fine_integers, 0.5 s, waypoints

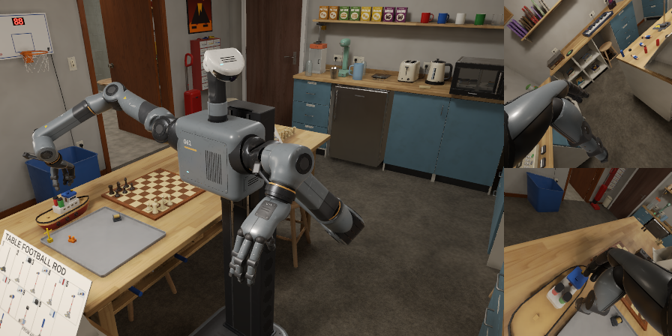R 291 -699 172, 11 -1 -99, -89 -46 -9, 44, tips 17 14 124, 26 74 125, 6 74 125, -13 40 67. L 418 440 404, 0 0 -100, -100 0 0, 96, tips 17 13 122, 29 -106 123, 6 -107 125, -18 -107 121. Base. Camera 938 838 914, -72 -56 -42, -62 79 0
29123,-69895,17179,-26348,16130,-1577,4380,1667,1390,12351,2599,7394,12463,560,7445,12453,-1310,4018,6657,41768,44048,40440,-22219,22208,-3,9600,1685,1264,12196,2906,-10598,12349,560,-10691,12459,-1799,-10702,12099,0,0,0

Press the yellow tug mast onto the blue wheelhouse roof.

36049,-64791,17582,-30305,8002,-976,1810,1744,2938,12224,2575,6686,12407,560,6724,12389,-1310,4014,6583,41778,43967,40445,-22218,22216,-2,9600,1686,1264,12196,2906,-10598,12349,560,-10691,12459,-1799,-10702,12099,0,0,-1
